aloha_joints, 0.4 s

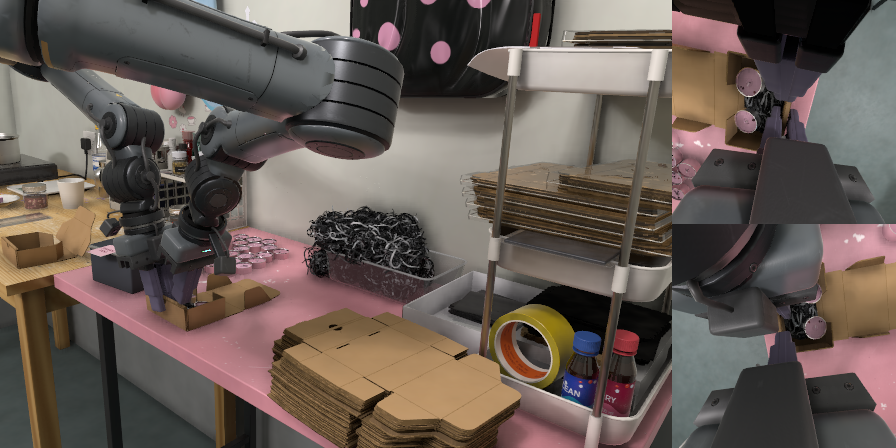R joints 73 36 -98 110 -53 -11 67, 394 -34 61, 0 42 -91, 100 -1 0, 0. L joints 84 19 -115 107 -54 -17 82, 391 16 32, 9 -20 -98, -100 1 -10, 12. Torso joints 464. Base. Camera -92 -762 415, 74 62 -27, 65 -76 3
[1.467, 0.338, -2.002, 1.868, -0.937, -0.300, 1.428, 0.13, 1.270, 0.633, -1.713, 1.927, -0.925, -0.189, 1.175, 0.00, 0.464, 0.000, 0.000, 0.000]

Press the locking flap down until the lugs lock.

[1.467, 0.338, -2.002, 1.867, -0.936, -0.300, 1.427, 0.08, 1.270, 0.632, -1.713, 1.926, -0.925, -0.189, 1.175, 0.00, 0.464, 0.000, 0.000, 0.000]
